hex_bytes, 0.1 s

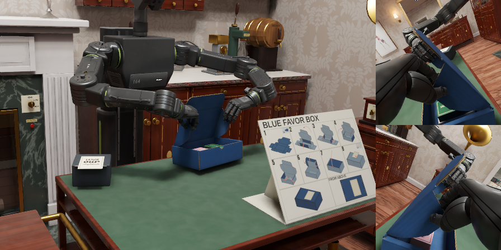R 14 393 1482, 9 87 48, 73 -39 57, 0, tips 12 32 103, 17 42 105, 3 42 105, -12 41 104, -24 40 92. L 170 394 1613, -49 87 -3, 67 39 63, 0, tips 14 -34 104, 17 -45 105, 3 -44 104, -12 -41 103, -23 -41 92. Base. Camera 556, 1 26 97, 100 -4 0

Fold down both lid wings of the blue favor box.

7D07F98057FE824803FFF8008008008008008008008008008008008008008008007CF8088067EE81F7EFFFF800800800800800800800800800800800800800800800800800800
